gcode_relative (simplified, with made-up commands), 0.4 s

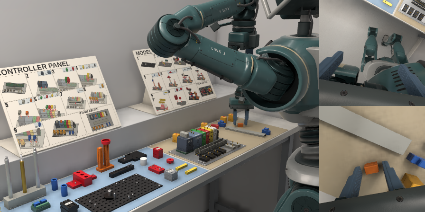R 381 -462 825, 0 0 -100, 84 54 0, 41. L 165 154 1195, 0 0 -100, 0 -100 0, 110. Base. Camera -240 1248 1416, 52 -81 -28, -84 -54 0

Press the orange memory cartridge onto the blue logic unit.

T1 G91 G1 X0.3 Y0.0 Z-6.4 A0.0 B0.0 C0.5 S3.3
